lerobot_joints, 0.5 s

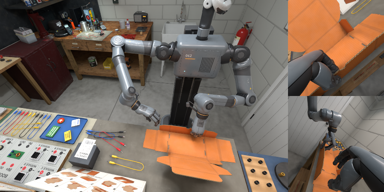R joints 14 102 -35 120 160 -38 -90, 419 -245 123, 11 35 -93, 28 88 37, 42, tips 16 17 123, 26 75 125, 6 76 125, -15 76 121. L joints 22 28 -57 122 14 -94 64, 419 5 45, -23 -1 -97, -97 12 23, 0, tips 17 -37 123, 24 -51 124, 6 -50 124, -13 -48 121. Torso joints 723. Base. Camera 920 -190 831, -70 -15 -70, -16 99 -4
{"right_j1.pos": 14.5, "right_j2.pos": 101.8, "right_j3.pos": -35.3, "right_j4.pos": 120.2, "right_j5.pos": 159.7, "right_j6.pos": -38.4, "right_j7.pos": -90.2, "right_grip.pos": 43, "right_thumb_x.pos": 16.3, "right_thumb_y.pos": 17.5, "right_thumb_z.pos": 123.3, "right_index_x.pos": 26.1, "right_index_y.pos": 75.4, "right_index_z.pos": 124.8, "right_middle_x.pos": 5.6, "right_middle_y.pos": 75.7, "right_middle_z.pos": 124.6, "right_ring_x.pos": -15.2, "right_ring_y.pos": 76.0, "right_ring_z.pos": 120.9, "left_j1.pos": 21.8, "left_j2.pos": 28.1, "left_j3.pos": -57.3, "left_j4.pos": 122.5, "left_j5.pos": 13.6, "left_j6.pos": -94.0, "left_j7.pos": 63.5, "left_grip.pos": 0, "left_thumb_x.pos": 16.9, "left_thumb_y.pos": -36.8, "left_thumb_z.pos": 123.0, "left_index_x.pos": 23.9, "left_index_y.pos": -51.2, "left_index_z.pos": 123.8, "left_middle_x.pos": 5.6, "left_middle_y.pos": -50.5, "left_middle_z.pos": 123.8, "left_ring_x.pos": -12.6, "left_ring_y.pos": -47.6, "left_ring_z.pos": 120.7, "t1.pos": 722.8, "forward.pos": 0.0, "left.pos": 0.0, "turn_left.pos": 0.0}

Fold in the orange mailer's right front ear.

{"right_j1.pos": 5.4, "right_j2.pos": 99.2, "right_j3.pos": -28.6, "right_j4.pos": 122.0, "right_j5.pos": 161.7, "right_j6.pos": -40.4, "right_j7.pos": -96.2, "right_grip.pos": 43, "right_thumb_x.pos": 16.3, "right_thumb_y.pos": 17.2, "right_thumb_z.pos": 123.3, "right_index_x.pos": 25.8, "right_index_y.pos": 75.5, "right_index_z.pos": 124.8, "right_middle_x.pos": 5.6, "right_middle_y.pos": 75.8, "right_middle_z.pos": 124.5, "right_ring_x.pos": -14.9, "right_ring_y.pos": 76.1, "right_ring_z.pos": 120.8, "left_j1.pos": 21.4, "left_j2.pos": 28.1, "left_j3.pos": -57.7, "left_j4.pos": 121.3, "left_j5.pos": 13.7, "left_j6.pos": -93.4, "left_j7.pos": 63.8, "left_grip.pos": 0, "left_thumb_x.pos": 22.5, "left_thumb_y.pos": -70.9, "left_thumb_z.pos": 105.8, "left_index_x.pos": 22.0, "left_index_y.pos": -33.9, "left_index_z.pos": 115.0, "left_middle_x.pos": 5.6, "left_middle_y.pos": -41.0, "left_middle_z.pos": 119.0, "left_ring_x.pos": -12.6, "left_ring_y.pos": -43.0, "left_ring_z.pos": 118.9, "t1.pos": 722.2, "forward.pos": 0.1, "left.pos": 0.0, "turn_left.pos": 0.0}
